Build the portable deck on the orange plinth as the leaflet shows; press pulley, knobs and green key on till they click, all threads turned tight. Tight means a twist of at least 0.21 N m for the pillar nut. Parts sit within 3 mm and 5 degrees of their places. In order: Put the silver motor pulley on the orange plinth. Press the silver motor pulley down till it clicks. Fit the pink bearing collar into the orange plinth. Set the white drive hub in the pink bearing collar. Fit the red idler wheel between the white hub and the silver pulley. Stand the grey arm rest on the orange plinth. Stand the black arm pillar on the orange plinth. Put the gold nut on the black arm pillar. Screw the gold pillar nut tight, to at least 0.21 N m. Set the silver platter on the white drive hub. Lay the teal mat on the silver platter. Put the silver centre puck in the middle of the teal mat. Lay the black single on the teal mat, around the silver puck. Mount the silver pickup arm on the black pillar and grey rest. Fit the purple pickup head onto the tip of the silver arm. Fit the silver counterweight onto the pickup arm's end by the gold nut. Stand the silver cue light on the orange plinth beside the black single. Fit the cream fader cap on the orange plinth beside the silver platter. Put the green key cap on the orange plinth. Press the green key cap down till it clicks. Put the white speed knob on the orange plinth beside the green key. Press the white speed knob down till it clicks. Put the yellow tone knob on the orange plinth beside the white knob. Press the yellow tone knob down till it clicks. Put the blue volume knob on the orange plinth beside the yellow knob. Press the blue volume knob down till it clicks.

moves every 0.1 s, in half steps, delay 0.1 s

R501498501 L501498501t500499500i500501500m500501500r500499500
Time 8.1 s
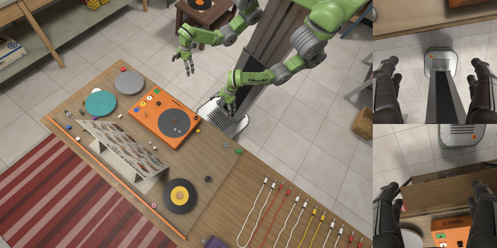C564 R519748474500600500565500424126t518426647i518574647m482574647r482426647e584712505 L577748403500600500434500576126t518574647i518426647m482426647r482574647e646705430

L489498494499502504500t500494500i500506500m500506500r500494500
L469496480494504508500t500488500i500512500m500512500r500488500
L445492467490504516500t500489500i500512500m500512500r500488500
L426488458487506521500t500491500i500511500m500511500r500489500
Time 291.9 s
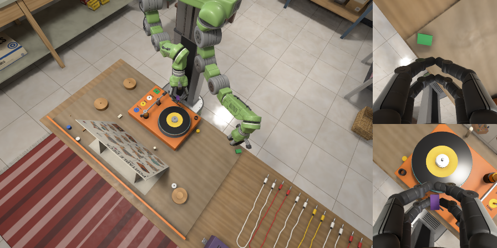C564 R512736403504591458400499490000t519492643i518504641m482514646r482485646e485719491 L593761353500600500405500469000t518507646i518494646m482494646r482507646e566722422

Rt500498501i500502501m500490496r500510496 Le499452507
Rt500492503i500511505m500499500r500501500 Le499452507
Rt500492503i500511504 L500498503
Rt500497501i500504502m500494498r500506498 Le499452507
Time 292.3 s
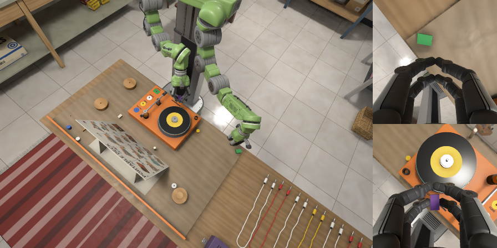C564 R514735403504591458401500489005t518488644i518508644m482515646r482484646e486719491 L593761353500600500405500469000t518507646i518494646m482494646r482507646e566722422

Rt500508497i500489495m500483493r500517493
Rt500516493i500479489m500475488r500525488
Rm500476488
Rt500506497i500492495m500480490r500520490
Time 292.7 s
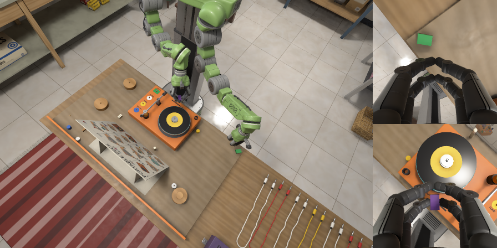C564 R514735403504591458401500489000t518492643i518504641m482514646r482485645e486719491 L593761353500600500405500469000t518507646i518494646m482494646r482507646e566722422

Rt500498501i500502501m500490496r500510496
Rt500491503i500511505m500499500r500501500
hold
Rt500498500i500503501m500493497r500507497 B500501498
Rt500510496i500488494m500482492r500518492 B499502496
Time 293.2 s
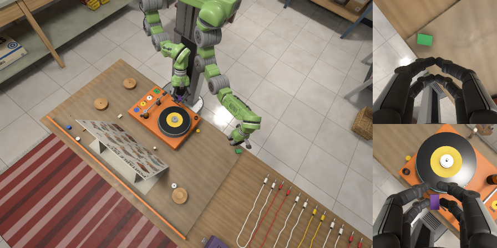C564 R514736403504591458401500489011t518485645i518512645m482515646r482484646e486719491 L593761353500600500405500469000t518507646i518494646m482494646r482507646e566722422

R499500501t500516493i500479489m500475488r500525488 B498503493
Rm500476488 B496503491
R500498503t500505498i500493497m500481491r500519492 B496504489
Rt500497501i500503502m500491497r500509497 B495506487
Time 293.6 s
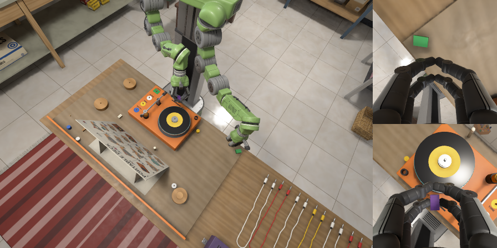C564 R513736403503591458400500492000t518492642i518503641m482514645r482485645e487719492 L591761351500600500404500472000t518507646i518494646m482494646r482507646e565722421

Rt500491503i500511505m500499500r500501500 B495507485
B494507484
Rt500498500i500503500m500493497r500507497 B494507483
Rt500510496i500488493m500482492r500518492 B494507482
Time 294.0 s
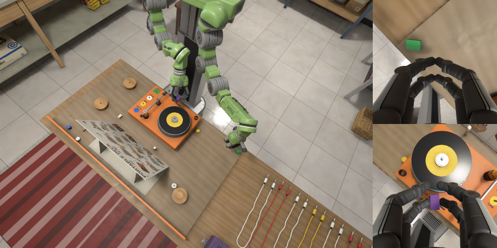C564 R511736404502591458400500495012t518484645i518512645m482515646r482484646e489719493 L588761348500600500403500475000t518507646i518494646m482494646r482507646e565722419

Rt500516493i500479489m500475488r500525488 B494508482
Rm500476488 B494508482
Rt500505498i500493497m500481491r500519491 B495507483
Rt500498501i500503502m500491496r500509496 B495506484
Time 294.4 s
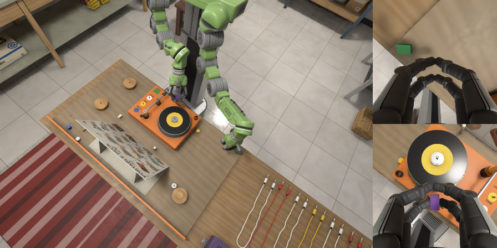C564 R509736404500591458400500501000t518492642i518503640m482514645r482486645e492719495 L583761345500600500402500480000t518507646i518494646m482494646r482507646e564722417

Rt500492503i500511505m500499500r500501500 Li500504499 B495506486
Rt500492503 Li500504499 B495506488
Rt500498501i500503501m500493498r500507498 Li500504498 B497505490
Rt500509496i500488494m500482492r500518492 B497503492
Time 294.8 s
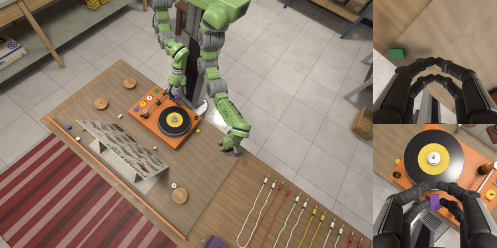C564 R508736405498591458400500504011t518485645i518512645m482515646r482484646e494719496 L579761343500600500401500484000t518507646i518494647m482494646r482507646e563722415

Rt500516493i500479489m500475487r500525488 B498502494
Rm500476488
Rt500505498i500493497m500481491r500519492 B500501498
Rt500497501i500503502m500491497r500509497 B499501497
